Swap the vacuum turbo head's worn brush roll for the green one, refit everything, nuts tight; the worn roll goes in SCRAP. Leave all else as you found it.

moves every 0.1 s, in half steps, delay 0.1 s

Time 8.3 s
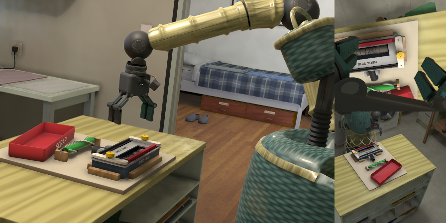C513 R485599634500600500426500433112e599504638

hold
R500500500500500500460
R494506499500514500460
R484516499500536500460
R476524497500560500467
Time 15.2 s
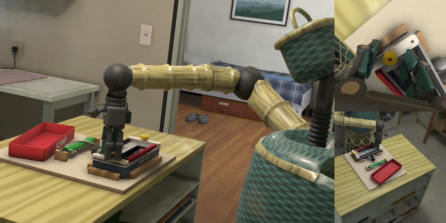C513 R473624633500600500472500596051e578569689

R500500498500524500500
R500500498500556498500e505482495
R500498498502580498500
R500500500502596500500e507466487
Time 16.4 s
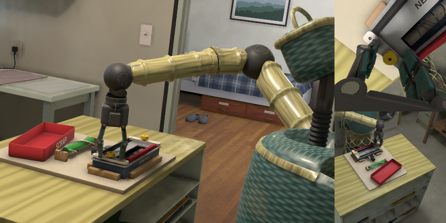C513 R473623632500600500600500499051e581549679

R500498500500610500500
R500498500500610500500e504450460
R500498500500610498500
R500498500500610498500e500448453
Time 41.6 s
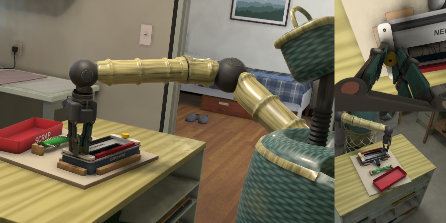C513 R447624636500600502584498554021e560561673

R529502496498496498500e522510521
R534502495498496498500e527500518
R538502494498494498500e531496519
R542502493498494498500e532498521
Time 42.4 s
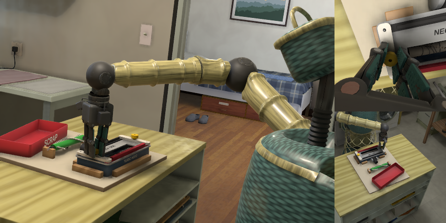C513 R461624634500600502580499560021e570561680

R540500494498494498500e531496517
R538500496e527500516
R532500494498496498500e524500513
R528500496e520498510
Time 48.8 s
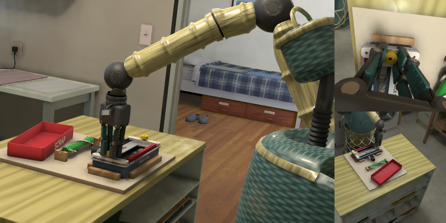C513 R473623633500600501411500545021e576506621

R500502500498388498500
R500502500498390498500e513542593
R500502500498390498500
R502502500498390498500e509550582
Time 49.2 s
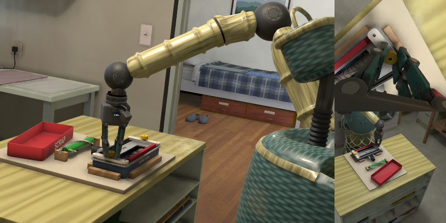C513 R473623633500600501407500464021e580513641

R500502500498390498500
R500504500498390498500e503554572
R502504500500390500500
R502504500500388500500e501556562
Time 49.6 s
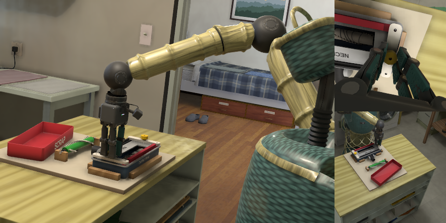C513 R473623633500600500454500411021e582524657

R502504500498388498500
R502504500498388498500e497556553
R502504500500388500500
R500504500498388500500e495556544
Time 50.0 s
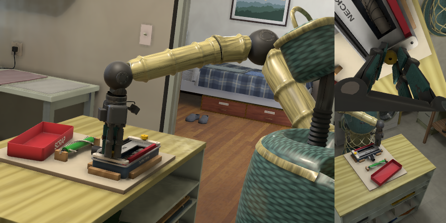C513 R473623633500600501546501411021e582535670

R500504498498390498500e493558542
R500504498500390498500
R502504498500390500500e495548532
R502504498498392500500
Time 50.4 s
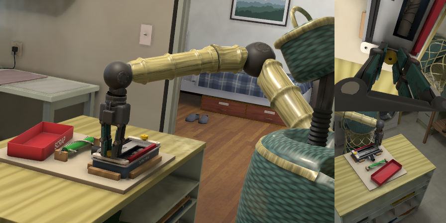C513 R473622633500600501597500474021e581546678

R500504500498392500500e492548527
R500504498500394500500
R500504498500396498500e492544521
R500504498498396498500
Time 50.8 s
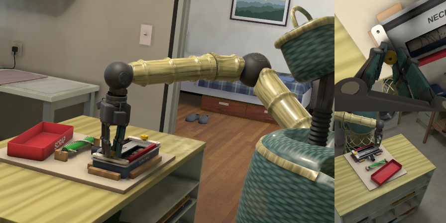C513 R473622633499600501590500544021e581556684

R500504500498394500500e492544517
R502504498498396500500
R500504498500396500500e491540514
R500500498500418498500
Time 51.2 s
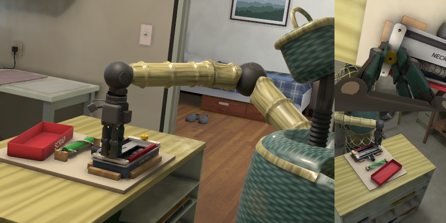C513 R473622633500600500523500597021e579565687

R500494498500462498500
R500490498
R502492498500500500500
R500498498
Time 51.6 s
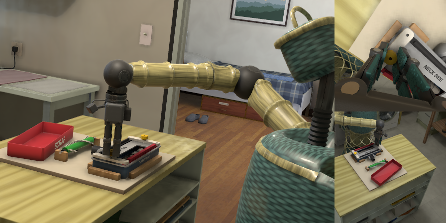C513 R473621633500600501496499600021e578568688

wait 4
R500500498
hold
hold
R500488498500504500500
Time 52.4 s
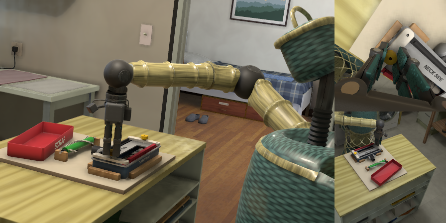C513 R473621633500600501496499600021e578568688

R498478498500516500500
R482472498500548500500e489478483
R461476500500580500500e475472472
R432486502500596500500e456468458
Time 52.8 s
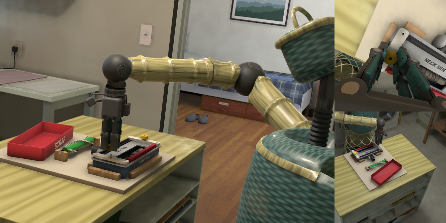C513 R470616633500600500522500598021e577565687

R412492502502600500500e438472446
R406506501502598500500e432482443
R407522503502598500500e432490445
R426548503502598502500e444500457
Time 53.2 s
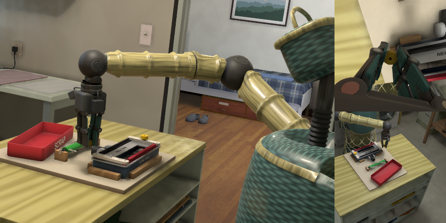C513 R452616633501600500582499557021e565559676

R447570501503600503500e458506469
R473576500502598502500e477506483
R492568500502594500500e490498490
R500552500500582500500e495494493
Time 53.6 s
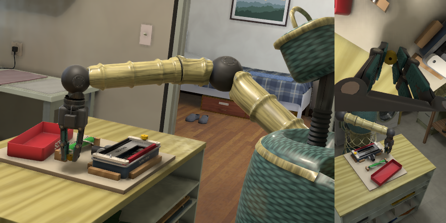C513 R442631634500600500599500486021e555560668

R500536500500564500500e497494493
R500524500500536500500
R502516500500512500500
hold
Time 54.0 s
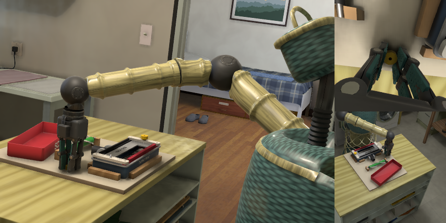C513 R442637634500600500586500449021e554559667

hold
hold
R500510500500498500524
hold
hold
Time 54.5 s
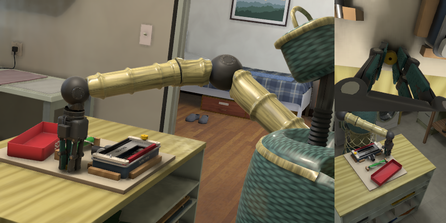C513 R442637634500600500586500449022e554559667

hold
R500492498
R500478498
R500456500500512500500
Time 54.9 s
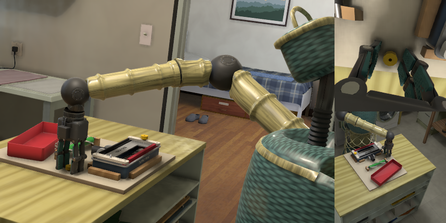C513 R442638634500600500586500449045e554559667

R502438502500534500500e509466486
R507432508500560500500e516456483
R517436518500578498500e526448483
R528446531500588498500e537446487
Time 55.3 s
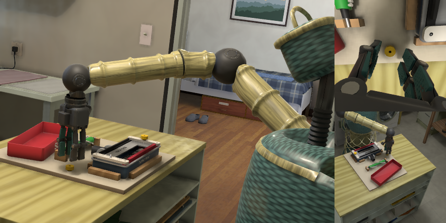C513 R442628634500600500576500435045e557551664

R536456540500592500500e546446493
R543470548500592500500e549450498
R547478551500592500500e549452498
R547484551500594500500e548454494
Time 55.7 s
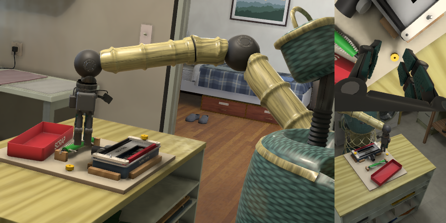C513 R450617643500600500511500401045e566540662

R548488551500594498500e547456491
R548490553500592498500e545458489
R548494553500592498500e544458487
R548496553500592500500e540460484
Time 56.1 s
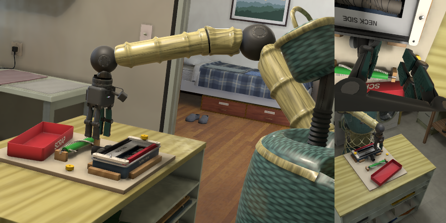C513 R461615654500600500444500417045e577530661

R548496551502592500500e537460481
R548498553502592498500e534462476
R547498551500590498500e530464474
R548498553500594500500e527466471
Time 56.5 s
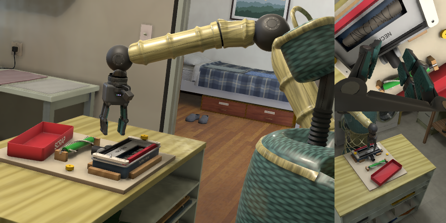C513 R471614665500600500404500473045e585522657

R548498553500592500500e525466469
R548498551500590500500e519468467
R547498551502592498500e514468464
R548498551502592498500e510472463
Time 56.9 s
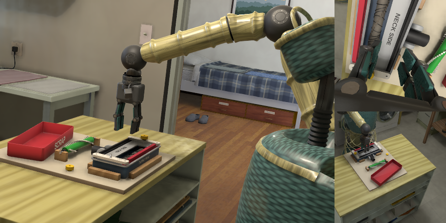C513 R482614677500600499409500542045e591514650

R548498553500592500500e506474462
R545498550500582500500e503478466
R540498543502568500500e501484474
R528498531502546498500
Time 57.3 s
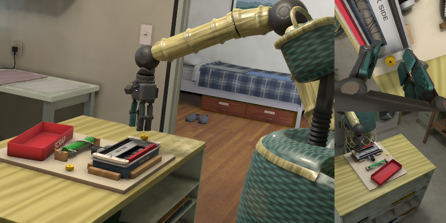C513 R493614688500600500455500589045e593509643

R514498513500520498500
R502500502500504500500
hold
hold
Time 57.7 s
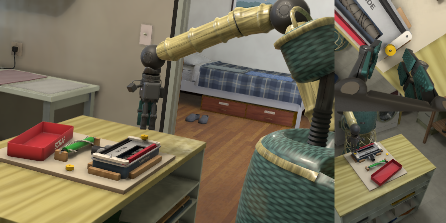C513 R496614692500600500475500597045e593507641

R500514500
R500532500
R500540500
R500538500
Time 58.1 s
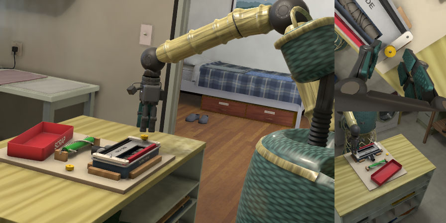C513 R496617692500600500475500597045e592508641

R500530500500498500500
R500520500
R500510500
hold
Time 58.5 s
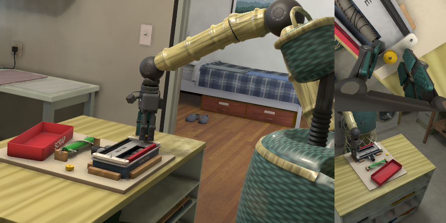C513 R496624692500600500474500597045e590510643

R500500500
hold
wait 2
R500500500500500500460
R500500500500500500460
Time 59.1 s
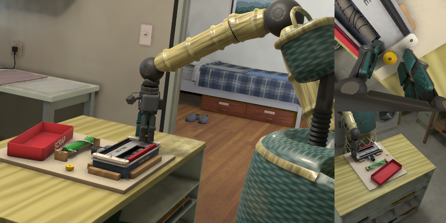C513 R496624692500600500474500597045e589510643

R500500500500500500460
R500498498500500500470
hold
hold
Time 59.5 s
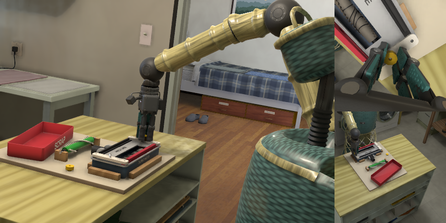C513 R497625692500600500474500597021e589510643

R500498500502488500500e508504512
R500498500500466500500
R500500500500436500500
R500500500500410500500e537522559
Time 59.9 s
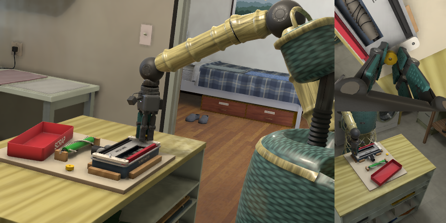C513 R496624692500600500457500590021e591511646

R500498500500396500500e544532571
R502500500500392500500
R502500500500390500500e539540568
R500500500500390500500
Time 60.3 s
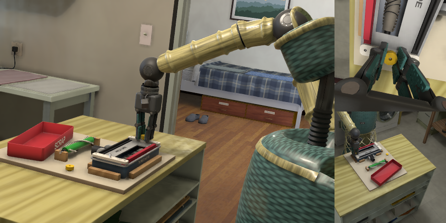C513 R496624692500600500406500534021e600517659

R500500500498388500500e532546562
R500500500498390498500e528550559
R500500500498390498500
R500500500498390500500e522548550
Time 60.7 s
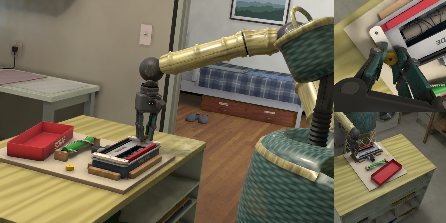C513 R496624692500600501412500452021e607526672

R500502498498388500500
R500502498500388500500e516546542
R500502500500390498500
R500502500498390498500e511546537
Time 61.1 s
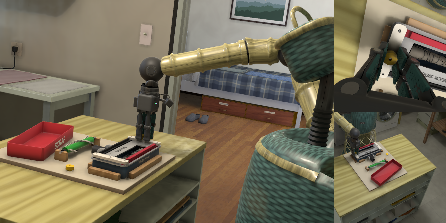C513 R496624692500600500477500403021e612536682

R500502500498390500500
R500502500498394500500e508542528
R500502500500392500500
R500502500498394500500e505540526
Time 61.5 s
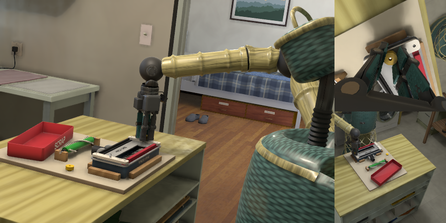C513 R496624692500600501555501417021e614545689

R500502500498394500500
R500502500498394500500e503538523
R500502500498396500500
R500502500498394500500e500536518
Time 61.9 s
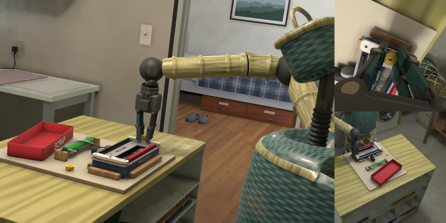C513 R496624692500600501596500472021e615553694

R500502500498394500500
R500502500498394500500e499532516
R500502500500394500500
R500502500498394500500e497532514
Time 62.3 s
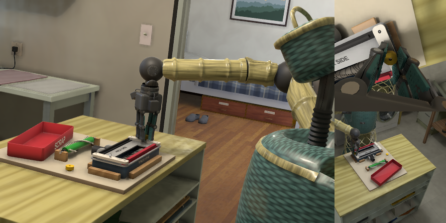C513 R496623692500600500582500557021e616560697

R500502500498396500500
R498502500498412500500e498528512
R498502500500434500500
R498502500500464500500
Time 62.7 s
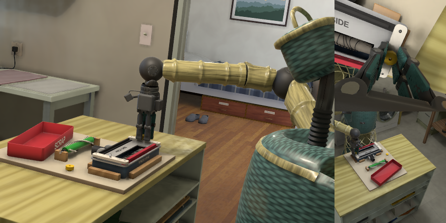C513 R496623693500600501526499597021e615566700

hold
hold
R500502500500500500530
hold
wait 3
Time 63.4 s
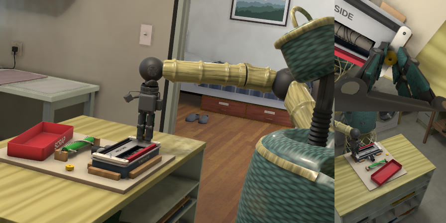C513 R496623693500600501515499599021e615567700

hold
R498500498
hold
R498500498500504500500
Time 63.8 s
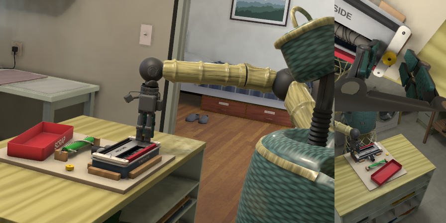C513 R496624693500600501515499599051e615567700

R500500498500526500500
R500500498500554500500e499490496
R498498498500578500500
R498498500500594500500e500476490
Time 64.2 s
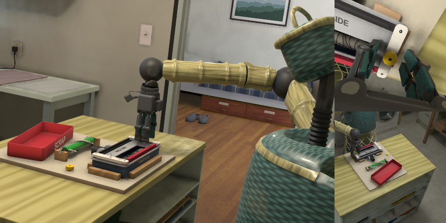C513 R496624692500600500535500594051e615566700

R500498500500604498500
R500500498500606498500e499474487
R500498498502606500500
R502500500502606500500e501470486
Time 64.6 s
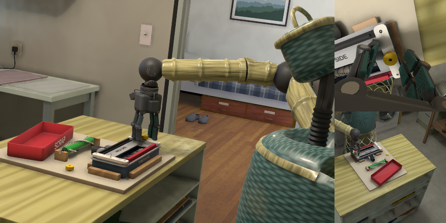C513 R496624692501600500590500544051e615560697

R500498500500604500500
R498500500500606500500e495468483
R500498500502606500500
R500498498500606500500e496466479
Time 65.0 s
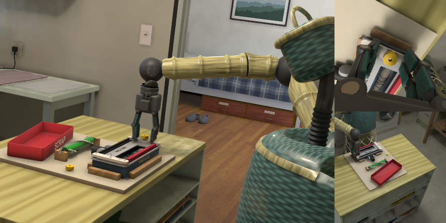C513 R496624692500600500597500476051e615553693

R500498498500604500500
R500500500500606498500e493466476
R500498500500608498500
R500498500502608500500e492462472
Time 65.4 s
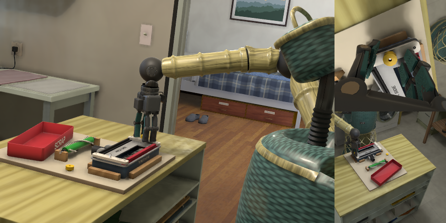C513 R496624692500600500542500409051e614545688

R500498500502608500500
R500498500500610500500e489458467
R498498498500612500500
R500498498500610500500e484456460
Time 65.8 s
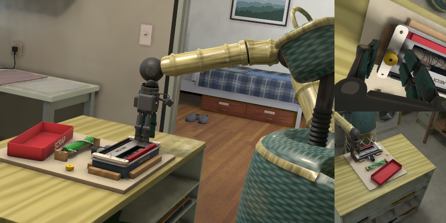C513 R496624692500600500461500408051e611536681

R500498498502610500500
R500498500502610500500e479458453
R498498500500610500500
R500498500500610500500e472458447
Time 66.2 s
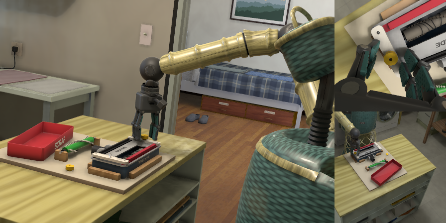C513 R496624692500600500410500457051e607526672

R500498500500610500500
R500498498500610500500e466460440
R498498498502610500500
R500498500502610500500e459464432
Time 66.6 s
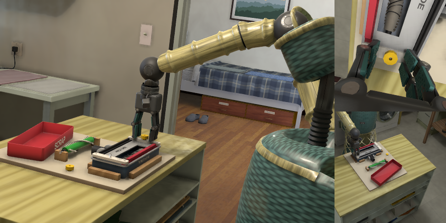C513 R497624692500600500412500548051e600517659

R498498500500610500500
R500500500500608500500e453474431
R500500500502602500500
R498498498502588500500
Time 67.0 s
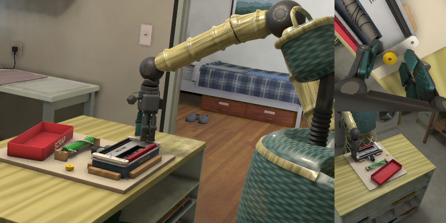C513 R496624692500600500467500594051e590510644

R498498498500562500500e453488433
R500500500500530500500
R500500500
hold
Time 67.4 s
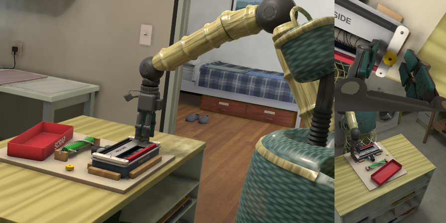C513 R496624692501600500524500597051e581508632

hold
R498500498500500500460
R500500498500500500460
R500500500500498500460
